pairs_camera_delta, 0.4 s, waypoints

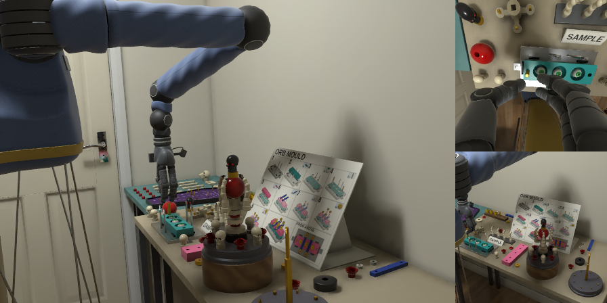R -214 153 1675, 4 99 15, 39 12 -91, 20, tips 0 -22 176, 15 21 178, -15 20 178. Base. Camera 505, -5 -99 -15

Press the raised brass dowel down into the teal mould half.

position x=+11 y=+3 z=-2 grip=-1 thumb thumb_x=+0 thumb_y=+1 thumb_z=+0 index index_x=+0 index_y=+0 index_z=+0 middle middle_x=+0 middle_y=+0 middle_z=+0
